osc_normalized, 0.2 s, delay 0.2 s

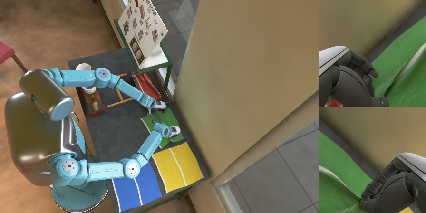R 656 -124 63, 1 0 -100, 100 -1 1, 0, tips 15 28 124, 20 40 122, 5 40 122. L 648 67 44, -1 0 -100, -100 0 1, 41, tips 15 -19 124, 22 -75 125, 4 -75 126. Base. Camera 203 -610 1500, 28 42 -86, 92 -39 10

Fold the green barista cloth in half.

[0.007, 0.003, 0.014, 0.000, 0.000, 0.000, 1.00, 0.000, 0.000, 0.000, 0.000, 0.000, 0.000, 0.000, 0.000, 0.000, -0.003, -0.003, 0.008, 0.005, -0.005, 0.000, 0.16, 0.000, 0.000, 0.000, 0.000, 0.000, 0.000, 0.000, 0.000, 0.000, 0.000, 0.000, 0.000]
